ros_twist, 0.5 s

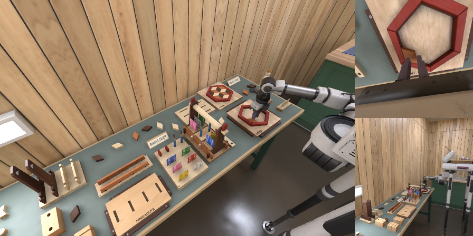R 591 -196 67, 0 0 -100, 0 -100 0, 18. Base. Camera 258 570 809, 58 -37 -72, -57 -82 -4

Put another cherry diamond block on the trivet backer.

twist: {linear: {x: 0.000, y: -0.144, z: 0.035}, angular: {x: 0.00, y: 0.00, z: 0.00}}
gripper: {position: 0.054}
cmd_vel: {linear: {x: 0.000, y: 0.000}, angular: {z: 0.000}}
